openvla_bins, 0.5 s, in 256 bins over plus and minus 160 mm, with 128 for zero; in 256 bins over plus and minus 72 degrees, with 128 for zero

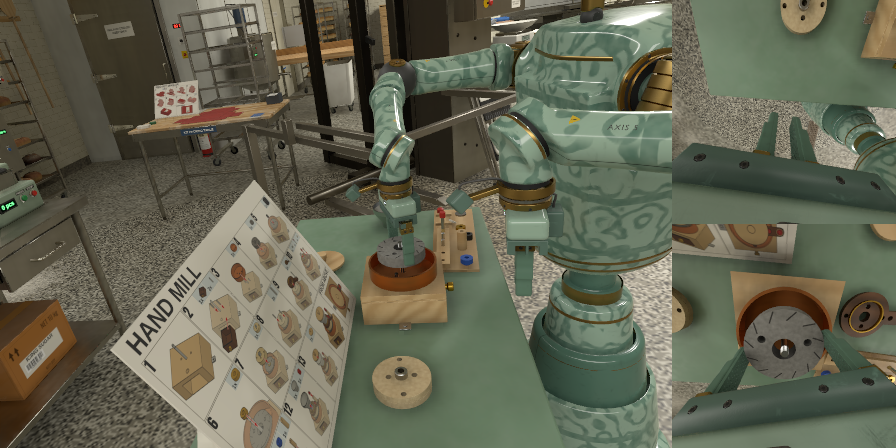R 136 49 972, 14 90 41, -17 -39 91, 100. L 262 81 649, 14 90 41, 29 -43 86, 18. Base. Camera 598, -14 -90 -41

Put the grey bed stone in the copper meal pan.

129 133 130 128 128 128 204 128 128 128 128 128 128 41 128 128 128
